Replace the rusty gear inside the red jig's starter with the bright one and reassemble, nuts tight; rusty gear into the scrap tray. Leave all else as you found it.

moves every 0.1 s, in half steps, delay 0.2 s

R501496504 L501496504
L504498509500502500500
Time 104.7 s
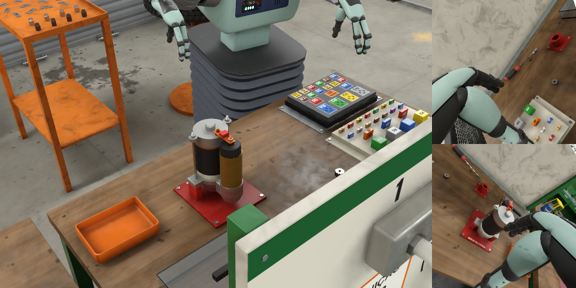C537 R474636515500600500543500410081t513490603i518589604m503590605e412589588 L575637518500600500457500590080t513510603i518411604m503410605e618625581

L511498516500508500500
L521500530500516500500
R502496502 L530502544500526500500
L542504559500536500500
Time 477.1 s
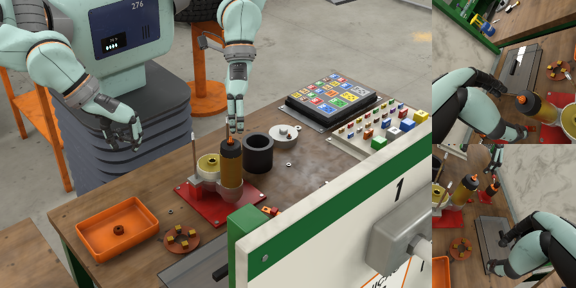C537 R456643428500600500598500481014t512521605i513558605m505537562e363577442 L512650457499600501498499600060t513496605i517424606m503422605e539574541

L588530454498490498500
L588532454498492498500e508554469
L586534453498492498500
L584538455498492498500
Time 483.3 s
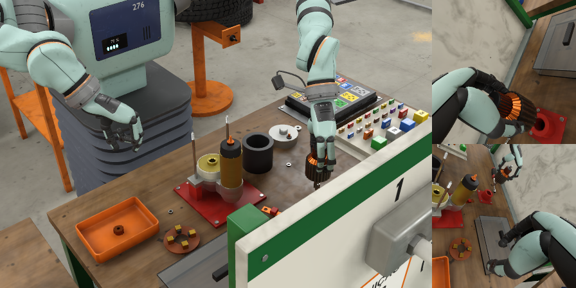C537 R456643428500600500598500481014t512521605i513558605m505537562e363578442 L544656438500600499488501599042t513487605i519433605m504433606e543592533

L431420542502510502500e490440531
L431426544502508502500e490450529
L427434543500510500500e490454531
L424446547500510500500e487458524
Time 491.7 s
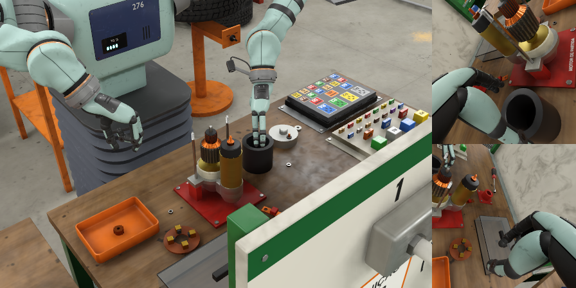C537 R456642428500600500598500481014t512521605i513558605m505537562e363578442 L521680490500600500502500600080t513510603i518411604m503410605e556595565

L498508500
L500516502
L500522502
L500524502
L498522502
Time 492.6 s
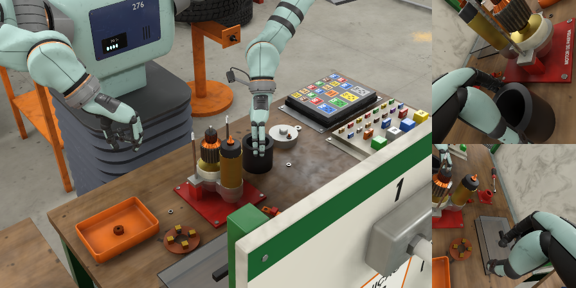C537 R456643428500600500598500481014t512521605i513558605m505537562e363578442 L521687490500600500502500600080t513510603i518411604m503410605e557601563

Lt500493501i500503501m500503500
Lt500491501i500505501m500505500
hold
Lt500494500i500505500m500505500
Lt500499500i500499500m500505500
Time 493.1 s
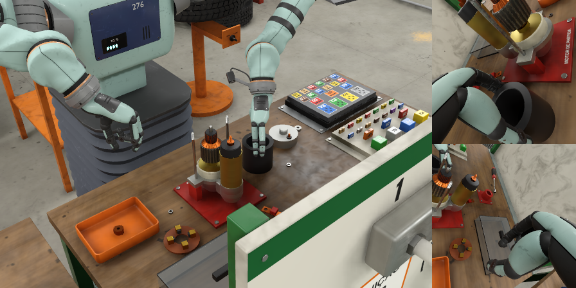C537 R456643428500600500598500481014t512521605i513558605m505537562e363578442 L521687490500600500502500600075t513503604i518415605m503415605e557601563

Li500499500
Lt500492501i500505501m500501500
Lt500477500i499516502m500506500
Lt501464496i499524501m500511500
Lt502460494i499525500m500513499
L500498502i499525500m500513500
hold
Li499525500m501513500
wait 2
L500494502
L500488502e497486495
L498480502e494480497
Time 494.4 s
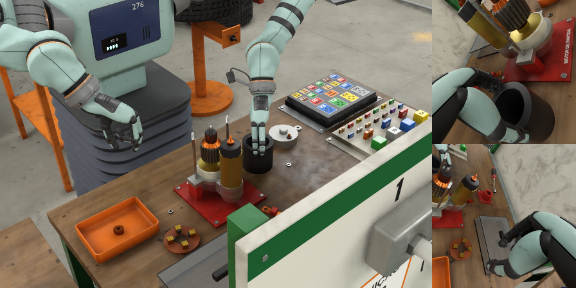C537 R456642428500600500598500481014t512521605i513558605m505537562e363578442 L521687490500600500502500600069t513499605i518418605m503417605e557601563

L498472502
L498470502
L498470502
hold
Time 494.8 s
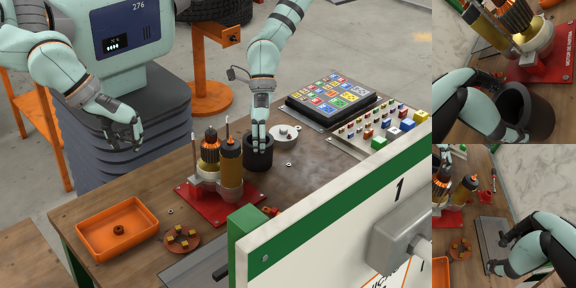C537 R456643428500600500598500481014t512521605i513558605m505537562e363577442 L521684490500600500502500600069t513499605i518418605m503417605e557597563

hold
hold
L498492502
L497490504
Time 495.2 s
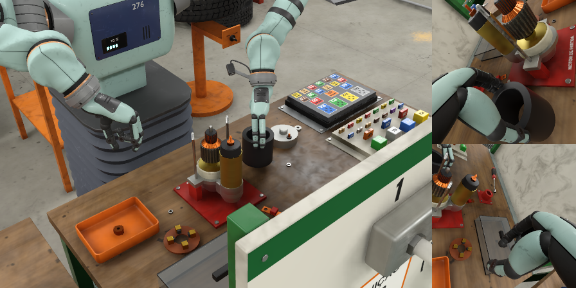C537 R456642428500600500598500481014t512521605i513558605m505537562e363577442 L521682490500600500502500600069t513499605i518418605m503417605e556596564

L496482501
L494468501
L492448499
L489428494
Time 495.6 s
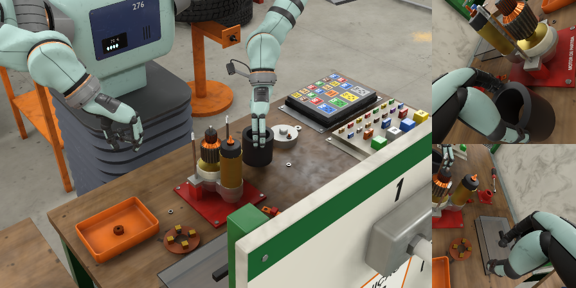C537 R456642428500600500598500481014t512521605i513558605m505537562e363577442 L521680490500600500502500600069t513499605i518418605m503417605e556594564

L485410491500502500500
L483398491
L483392491e463426513
L484392489e462432515
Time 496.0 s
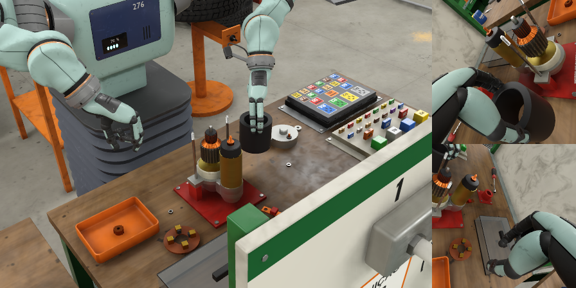C537 R456643428500600500598500481014t512521605i513558605m505537562e363577442 L518665488500600500503500600069t513499605i518418605m503417605e551580567

L480398488500502500500e464444509
L477404483e467452502
L466422473498504498500e468460484
L452444464498504498500e469468460
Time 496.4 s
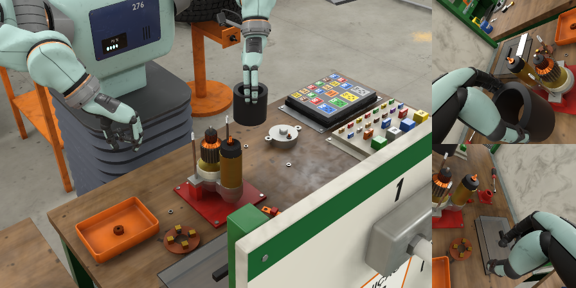C537 R456642428500600500598500481014t512521605i513558605m505537562e363577442 L515644485500600500504500600069t513499605i518418605m503417605e544567569

L438470454498506498500e467474439
L431488446498506500500e462480423
L436500449498506500500e464490424
L449506460e469496437
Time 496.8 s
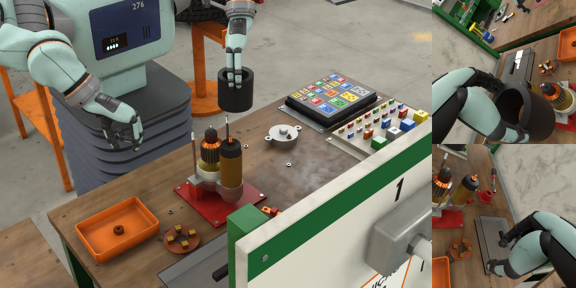C537 R456643428500600500598500481014t512521605i513558605m505537562e363578442 L504635476502600500508500600069t513499605i518418605m503417605e536561557

L466508477498504500500e480502455
L481508492e491506474
L494502501e498506487
Le501506494
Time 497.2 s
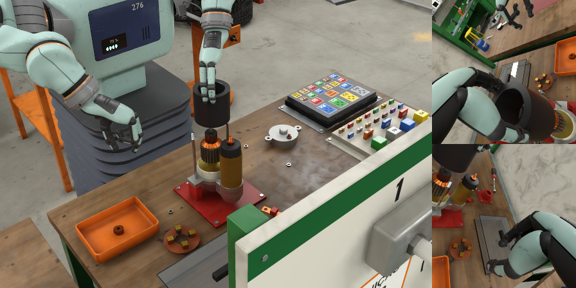C537 R455643428500600500598500481014t512521605i513558605m505537562e363577442 L494637468502600500511500599069t513499605i518418605m503417605e531560547

hold
hold
L500500502
L499510504
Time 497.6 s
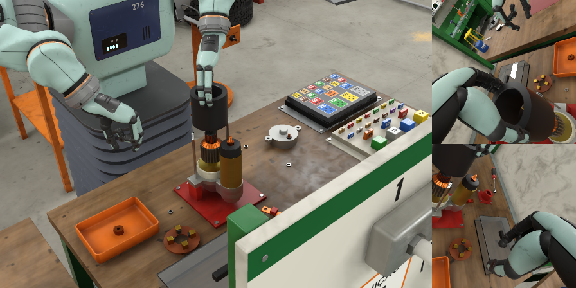C537 R456643428500600500598500481014t512521605i513558605m505537562e363578442 L493638468502600499511500599069t513499605i518418605m503417605e531561547

L499524504
L499536504
L499544504
L499548504
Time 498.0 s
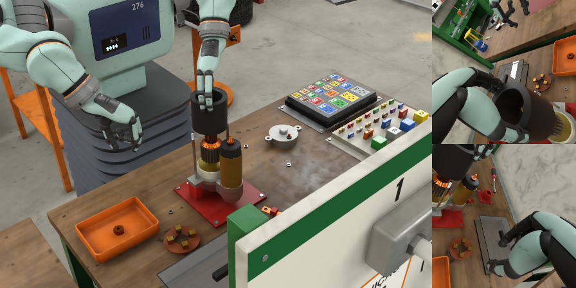C537 R456643428500600500598500481014t512521605i513558605m505537562e363578442 L493643467502600499511500599069t513499605i518418605m503417605e532563544

L499552504
L499552504
L499550506e513542474
L499546506e511542476
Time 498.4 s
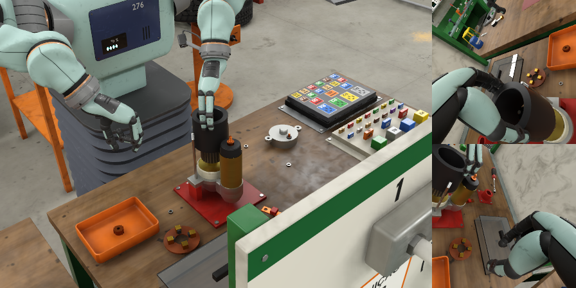C537 R456643428500600500598500481014t512521605i513558605m505537562e363578442 L493655467502600499511500599069t513499605i518418605m503417605e535572538

L499536504e510536481
L499526504e505528485
L499514504e504520491
L501502504e501508496
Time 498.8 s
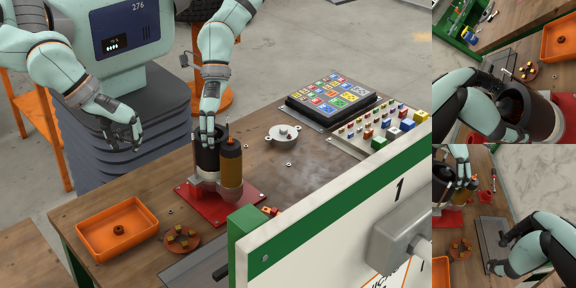C537 R456643428500600500598500481014t512521605i513558605m505537562e363578442 L493666467502600499511500599069t513499605i518418605m503417605e538580534

Le500502500
hold
hold
hold
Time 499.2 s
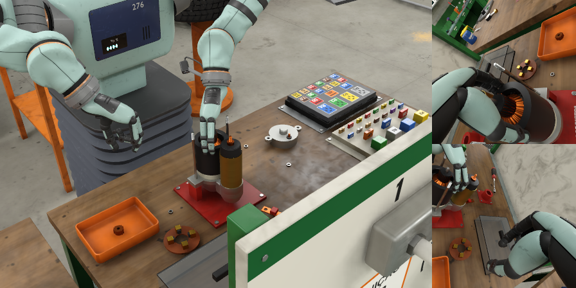C537 R456643428500600500598500481014t512521605i513558605m505537562e363578442 L493668467502600499511500599069t513499605i518418605m503417605e538581534

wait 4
Ri500501500m500500501
Rt500493501i500509501m499501510
Rt500482501i501518501m498508527
Rt500473499i502526499m497532540
Rt501475498i504523498m498550533
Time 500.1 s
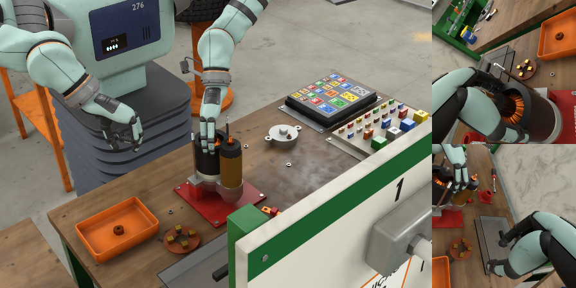C537 R456643428500600500598500481019t512518605i513563606m505536567e363578442 L493668467502600499511500599069t513499605i518418605m503417605e538581534

Ri504514498m500546518
Ri503506499m501524503
Rt500497499m501511499
hold
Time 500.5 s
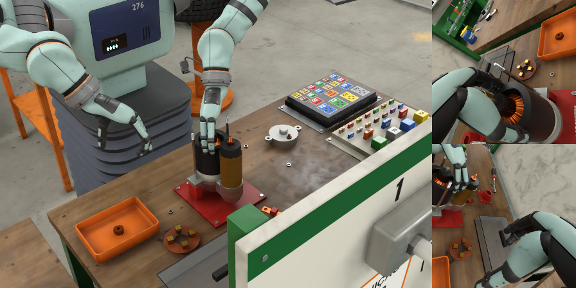C537 R456643428500600500598500481081t513491604i517588604m503583606e363578442 L493668467502600499511500599069t513499605i518418605m503417605e538581534

Lt502463494i498526500m501514499
hold
L499496504t501477499i499516501m501509500
Lt500496500i500503500m500501500
Lt500501500i500499500m500499500
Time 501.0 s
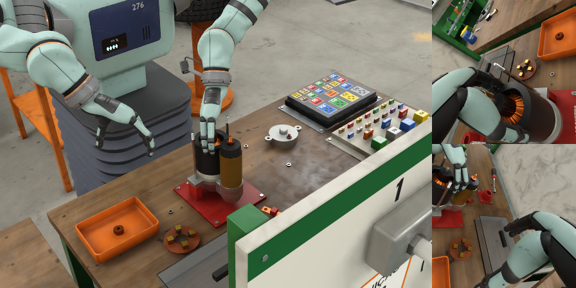C537 R456643428500600500598500481081t513489603i517589604m503589605e363578442 L493668467502600499511501599069t513499605i518418605m504417605e538581534

Lt500501500i500498500m500498500
Lt500501500i500498500m500498500
Lt500501500i500498500m500497500
L501498504t500507499i500495499m500495500
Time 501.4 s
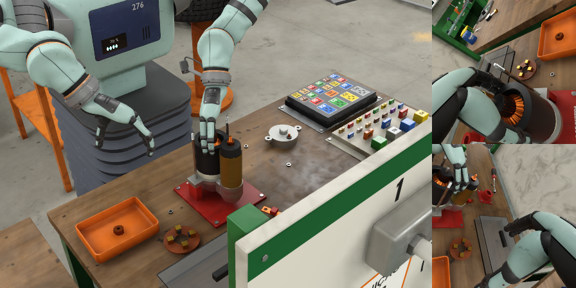C537 R455643428500600500598500481081t513489603i517589604m503589605e363578442 L493668468502600499511501599075t513502604i518415605m503415605e538581534

Lt500509499i500496499m500496500
hold
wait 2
Li499500500
R502500502t500507501i500496501m500495500
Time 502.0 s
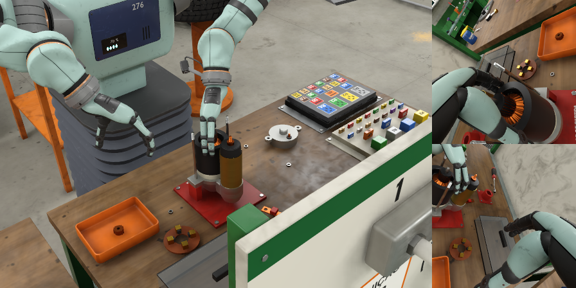C537 R456643428500600500598500481081t513489603i517589604m503589605e363578442 L493668468502600499511501599080t513511603i518410604m503411605e538581534

R506510503500496500500i500495501m500494500 L500492502t500499500
R512526502500490500500i500495501m500494500 L500484502
R520544502500484500500t500505501m500499500 L500472502
R529562499500480500500t500500501m500498500 L501458504
R535578500498474500500 L505440507e481448525
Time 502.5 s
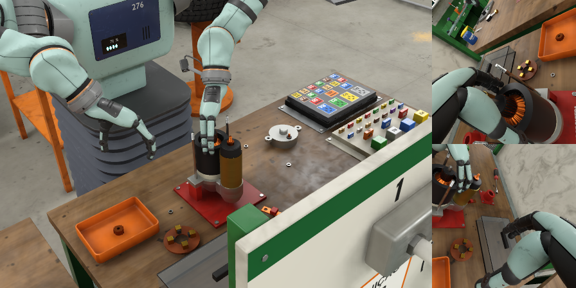C537 R457647428500600500599500486075t513496604i517584605m504584605e367579439 L493666468502600499511501599080t513510603i518410604m503411605e538578535

R538586501498472500500t500499500 L514432513500498500500
R538588501500472498500 L530436522
R539588499500470498500 L551448534500498500500
R539590499498470500500 L571462546500496502500
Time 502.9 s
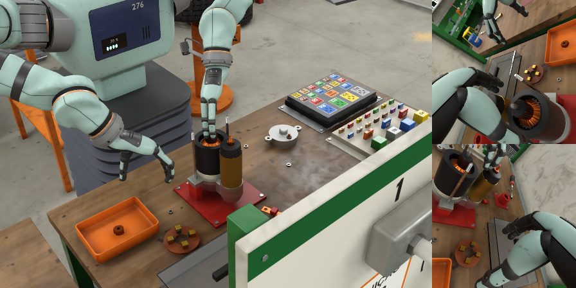C537 R465665427500600500600500505074t513496605i517583606m504582605e379589431 L496653469502600499510501599080t513510603i517410604m503411605e535567544

R538586501498472500500e555580478 L583476555502496502500
R535574500498476498500 L589484556502496500500
R526560501498480498500 L589486558502494500500e536528590
R516540501498486500500 L589484558502494500500e535538594
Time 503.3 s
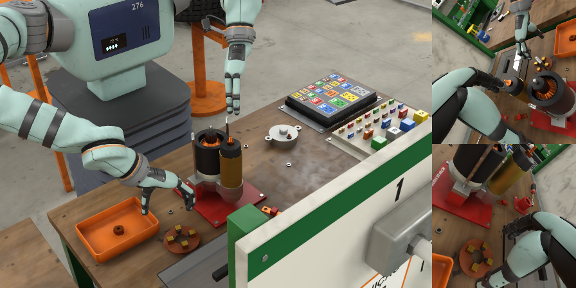C537 R474685427500600500596500527074t513496605i517583606m504582605e390607426 L512646479501600499508501600080t513510603i517410604m503411605e542566563

R510522502500492500500 L587486555502494500500
R504508503 L578486551
L563490543
L543492529502496500500
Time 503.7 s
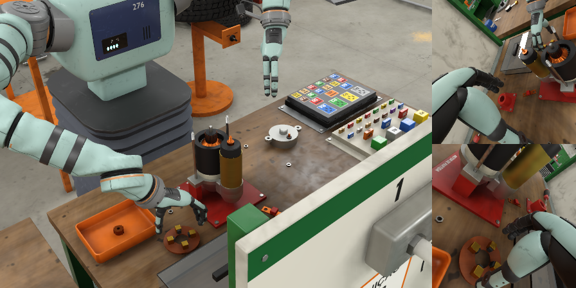C537 R477693427500600500594500535074t513496605i517583606m504582605e393614426 L531644490500600499504501600080t513510603i517410604m503411605e548574583

L526494515
L509496506
L500496502500500498500
hold
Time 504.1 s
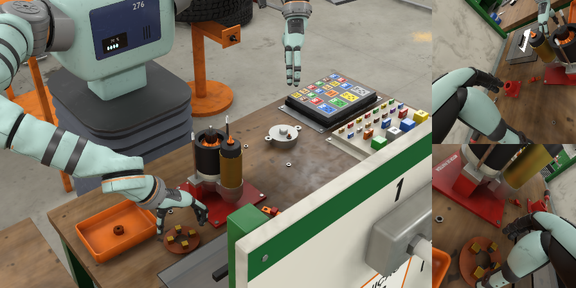C537 R477693427500600500594500535074t513496605i517583606m504582605e393614426 L540643496499600500502500600080t513510603i517410604m503411605e548577589

hold
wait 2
R498496500 L498498500
hold
hold
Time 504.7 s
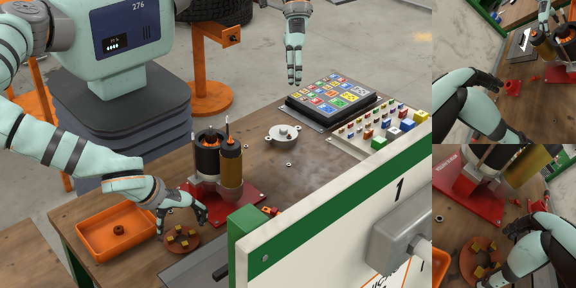C537 R477693427500600500594500535074t513496605i517583606m504582605e393614426 L539642496500600500502500600080t513510603i517410604m503411605e548577589

hold
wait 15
R498502502
R497508504
R497516504
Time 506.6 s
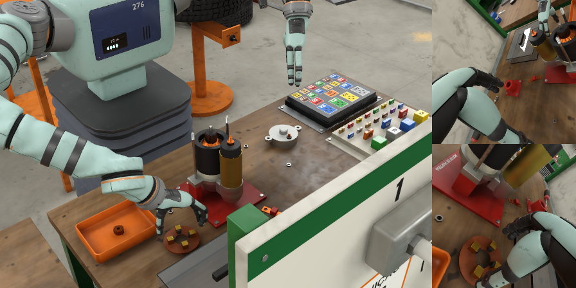C537 R477693426500600500594500535074t513496605i517583606m504582605e393614426 L539643495500600500502500600080t513510603i517410604m503411605e548577589

R498522502
R500522502
R500520502
R498512502
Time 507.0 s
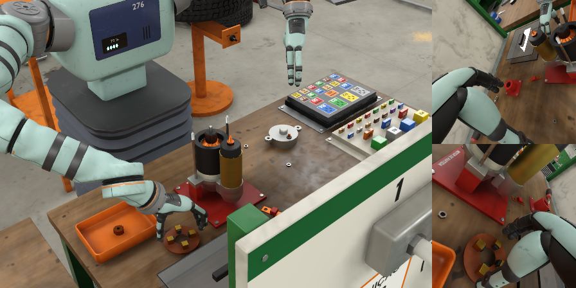C537 R477698427500600500594500535074t513496605i517583606m504582605e394617426 L539643495500600500502500600080t513510603i517410604m503411605e548577589

R498506502
hold
hold
Rt500502500i500498500m500496501
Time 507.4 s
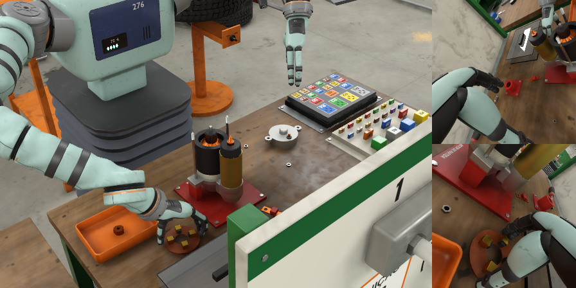C537 R477701427500600500594500535074t513496605i517583606m504582605e394619426 L539643495500600500502500600080t513510603i517410604m503411605e548577589

Rt500504500i500496500m500494501
Rm500495500
Rt500504500i501496500m500495500
Rt500504500i501496500m500495500
Rm500495500
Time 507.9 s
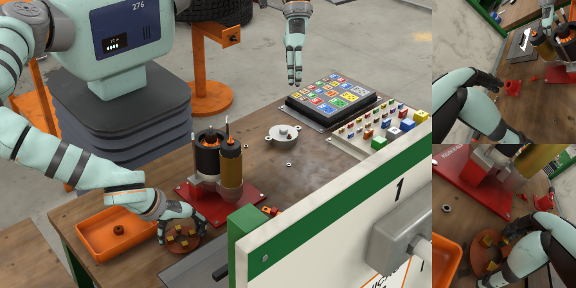C537 R477701427500600500594500535066t513500605i517579606m504577605e394619426 L539643495500600500502500600080t513510603i517410604m503411605e548577589

Rt500503500i500496500m500495500
Rt500499500i500496500m500500499
Rm500501500
Ri500496500
Rt500503500i500499500m500499500
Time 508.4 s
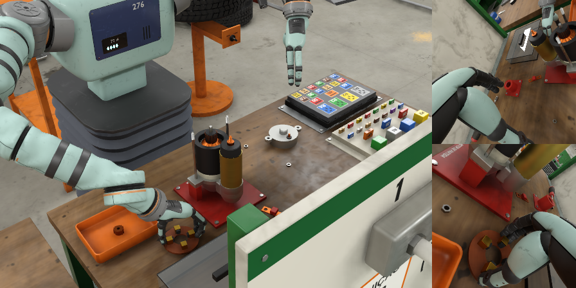C537 R477701427500600500594500535059t513502605i518574606m504573605e394619426 L539643495500600500502500600080t513510603i517410604m503411605e548577589

Rt500510500i499495500m500496500
Rt500517500i499492500m500494499
Rt500517499i499490499m500494499
Rt501517499i500488499m500493499
hold
